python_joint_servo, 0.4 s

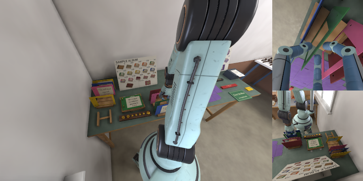R joints 55 13 133 -5 32 -22, 160 -295 147, -12 -5 -99, 87 -49 -8, 28, tips 0 -22 146, 19 11 146, -19 11 146. Torso joints 302. Base. Head -43 50. Camera 27 157 731, 47 -45 -76, -69 -73 0
arm.servo_j([0.957, 0.234, 2.326, -0.084, 0.552, -0.376])
arm.gripper.move(0.028)
arm.move_thumb(0.000, -0.022, 0.146)
arm.move_index(0.019, 0.011, 0.146)
arm.move_middle(-0.019, 0.011, 0.146)
torso.move(0.302)
base.move(0.000, 0.000, 0.000)
head.move(-0.757, 0.865)

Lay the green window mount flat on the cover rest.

arm.gripper.move(0.020)
arm.move_thumb(0.000, -0.018, 0.146)
arm.move_index(0.015, 0.009, 0.146)
arm.move_middle(-0.015, 0.009, 0.146)
head.move(-0.755, 0.865)
